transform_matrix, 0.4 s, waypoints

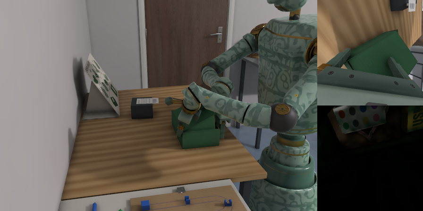R 382 47 19, 0 0 -100, -1 -100 0, 40. L 542 60 92, 1 -60 -80, -56 -67 49, 110. Base. Camera 789 1070 595, -13 -92 -38, -99 15 -3
right matrix: 1.000 -0.012 0.005 0.382 -0.012 -1.000 -0.004 0.047 0.005 0.004 -1.000 0.019; gripper: 0.040
left matrix: 0.831 -0.556 0.012 0.542 -0.441 -0.672 -0.596 0.060 0.339 0.490 -0.803 0.092; gripper: 0.110
base: 0.000 0.000 0.000

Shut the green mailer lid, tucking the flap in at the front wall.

right matrix: 1.000 -0.012 0.002 0.381 -0.012 -1.000 -0.004 0.046 0.002 0.004 -1.000 0.019
left matrix: 0.823 -0.568 0.007 0.539 -0.460 -0.674 -0.578 0.061 0.333 0.472 -0.816 0.082
